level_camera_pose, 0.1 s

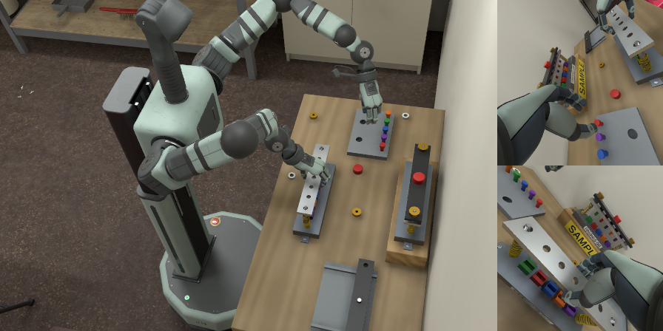R 29 1335 979, 1 100 2, 96 0 -26, 40, tips 13 12 104, 17 65 105, 3 65 106, -10 65 102. L 210 1297 1175, 0 100 0, -24 0 97, 34, tips 13 -16 104, 20 -62 105, 6 -63 105, -8 -33 55. Base. Camera 1461, -10 78 61, 99 13 0
R507834495501600502596500474040t500500500i500500500m500500500r500500500 L553824544500600500476500597034t500500500i500500500m500500500r500500500 B500500500

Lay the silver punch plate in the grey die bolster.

R507836495501600502596500474025t500508499i500495499m500498499r500499500 Lm500501500
